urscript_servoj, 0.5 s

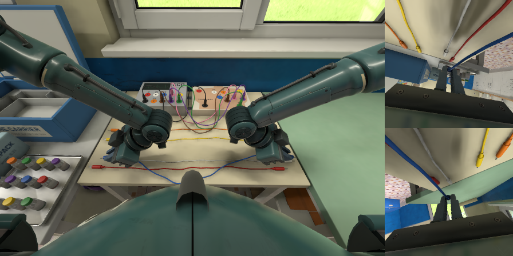R joints 110 27 -130 124 92 -108 14, 324 -277 66, -5 -80 -60, 98 -16 13, 10. L joints 110 20 -130 123 96 -104 10, 322 244 62, -1 79 -61, -100 -6 -6, 10. Torso joints 265. Base. Head 0 49. Camera 107 0 431, 66 0 -75, 0 -100 0
servoj([1.9120, 0.4786, -2.2666, 2.1702, 1.6060, -1.8867, 0.2362]) # right
rq_move(231) # right
servoj([1.9265, 0.3435, -2.2672, 2.1482, 1.6738, -1.8231, 0.1831]) # left
rq_move(231) # left
set_torso([0.265])
set_base([0.000, 0.000, 0.0000])
set_head([0.0009, 0.8496])

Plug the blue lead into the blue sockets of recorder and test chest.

servoj([2.0310, 0.5140, -2.0680, 1.8248, 1.7051, -1.7730, 0.2350]) # right
rq_move(255) # right
servoj([2.0756, 0.5060, -2.0647, 1.8808, 1.7596, -1.7141, -0.0708]) # left
rq_move(255) # left
set_head([-0.0006, 0.8480])
